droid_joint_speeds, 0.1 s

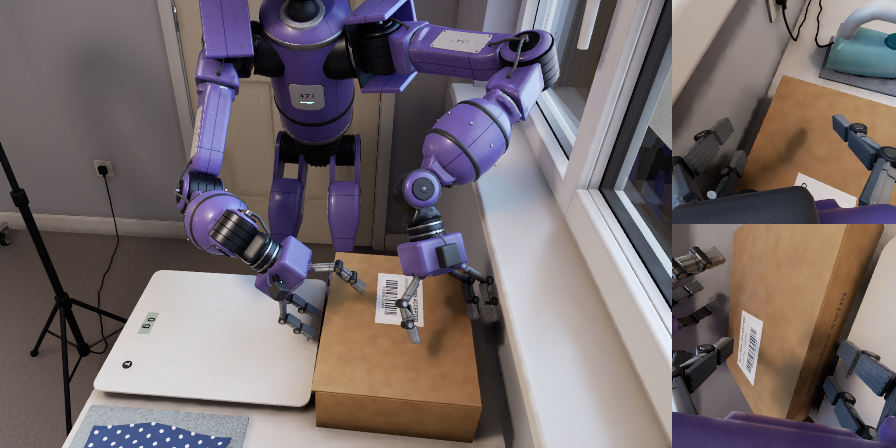R joints 67 17 -15 83 -115 84 40, 629 129 872, 1 75 -66, -2 -66 -75, 128. L joints 115 78 -105 105 -130 60 -78, 707 326 912, 56 29 -77, 50 -87 4, 128. Torso joints 409. Camera 1334 180 1585, -81 -7 -59, -9 100 1

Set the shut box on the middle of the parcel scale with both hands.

[0.04, -0.06, -0.06, -0.08, -0.04, -0.07, 0.01, 0.00, -0.24, 0.11, 0.01, -0.08, -0.10, -0.52, -0.08, 0.00, 0.000]
